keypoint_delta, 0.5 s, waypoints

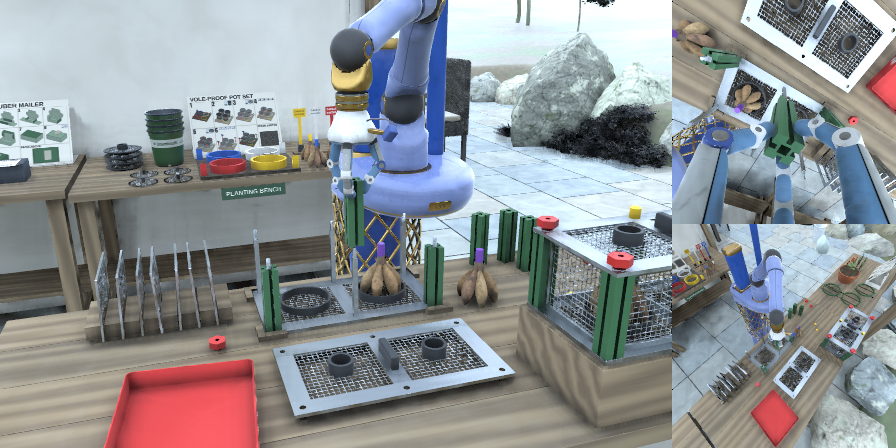R 24 307 1090, -1 100 1, -96 0 -27, 27, tips 0 -20 144, 20 10 145, -20 11 146. Base. Camera 584, -1 33 94, 100 3 0

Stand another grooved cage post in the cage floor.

R501538500484500494513500502t500515493i472490484m528488483
